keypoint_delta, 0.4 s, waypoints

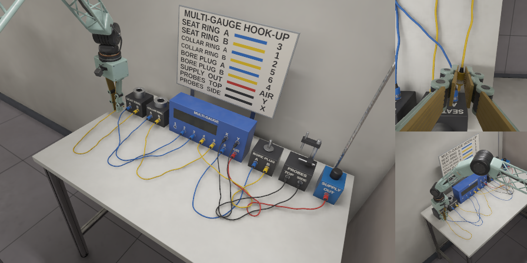R -323 685 1028, 1 100 2, -80 0 61, 13. Base. Camera 754, 5 62 79, 100 -8 0

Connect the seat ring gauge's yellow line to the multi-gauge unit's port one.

R633490427489500506508500488 B500500500
